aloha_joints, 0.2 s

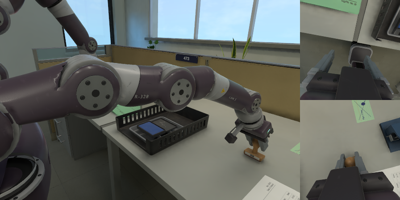R joints 11 78 8 27 3 33 -7, 752 -320 803, 55 -8 -83, -11 -99 3, 30. L joints 12 16 19 108 0 36 -12, 407 261 896, 0 0 -100, 0 -100 0, 94. Torso joints 636. Camera 101 -525 1178, 59 73 -35, 78 -63 0
[0.211, 0.285, 0.340, 1.891, 0.007, 0.626, -0.217, 1.00, 0.196, 1.365, 0.138, 0.478, 0.046, 0.569, -0.129, 0.32, 0.636]

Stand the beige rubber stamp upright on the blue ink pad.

[0.211, 0.285, 0.340, 1.892, 0.007, 0.625, -0.217, 1.00, 0.196, 1.300, 0.150, 0.511, 0.044, 0.590, -0.128, 0.00, 0.636]
